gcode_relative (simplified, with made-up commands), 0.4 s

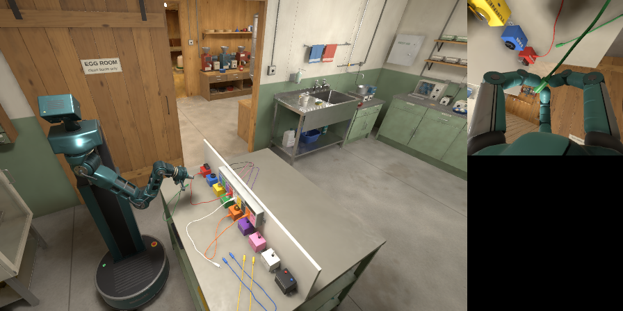R 152 471 1068, -54 40 -74, -63 -77 5, 14, tips 0 -17 136, 13 7 135, -12 7 135. Base. Camera 1198 197 1943, -71 43 -56, 50 87 3

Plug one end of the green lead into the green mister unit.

G91 G1 X8.0 Y21.4 Z-52.7 A-9.8 B-9.1 C-8.1 S0.5
